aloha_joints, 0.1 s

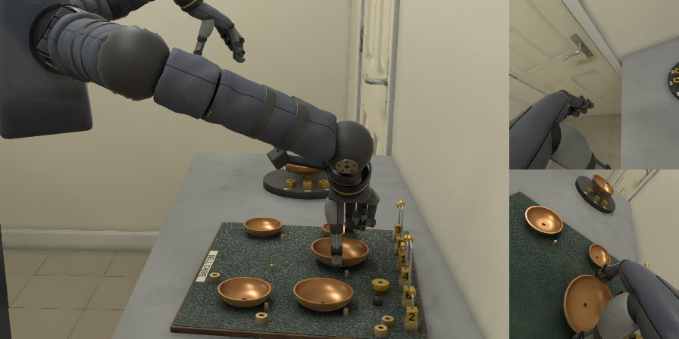R joints 55 96 -80 83 138 -56 -85, 384 -561 35, 0 0 -100, 65 76 0, 84, tips 15 -1 125, 24 100 126, 7 97 125, -9 40 58, -21 40 53. L joints 94 39 -74 123 66 -98 78, 484 105 247, 0 0 -100, -100 0 0, 96, tips 15 12 123, 21 -106 124, 4 -106 125, -13 -107 122, -28 -104 102. Torso joints 699. Base. Camera -248 -1460 491, 45 85 -29, 88 -47 0
[1.644, 0.680, -1.292, 2.139, 1.148, -1.717, 1.366, 1.00, 0.015, 0.012, 0.123, 0.021, -0.106, 0.124, 0.004, -0.106, 0.125, -0.013, -0.107, 0.122, -0.028, -0.104, 0.102, 0.966, 1.684, -1.396, 1.440, 2.411, -0.977, -1.479, 0.88, 0.015, -0.001, 0.125, 0.024, 0.100, 0.126, 0.007, 0.097, 0.125, -0.009, 0.040, 0.058, -0.021, 0.040, 0.053, 0.699, 0.000, 0.000, 0.000]

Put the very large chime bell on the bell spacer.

[1.644, 0.681, -1.292, 2.140, 1.148, -1.717, 1.366, 1.00, 0.015, 0.012, 0.123, 0.021, -0.106, 0.124, 0.004, -0.106, 0.125, -0.013, -0.107, 0.122, -0.028, -0.104, 0.102, 0.967, 1.685, -1.393, 1.443, 2.409, -0.978, -1.475, 0.72, 0.015, 0.010, 0.126, 0.024, 0.095, 0.126, 0.007, 0.092, 0.126, -0.009, 0.041, 0.057, -0.021, 0.041, 0.051, 0.699, 0.000, 0.000, 0.000]
